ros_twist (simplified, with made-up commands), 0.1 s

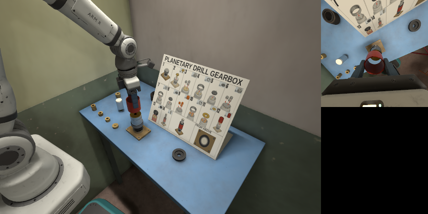R 448 -89 176, 1 0 -100, -56 -83 0, 54. Base. Camera 35 -482 593, 66 42 -63, 51 -86 -3

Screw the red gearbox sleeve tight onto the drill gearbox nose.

twist: {linear: {x: -0.007, y: -0.012, z: -0.030}, angular: {x: 0.02, y: -0.01, z: 0.15}}
gripper: {position: 0.051}
cmd_vel: {linear: {x: 0.000, y: 0.000}, angular: {z: 0.00}}
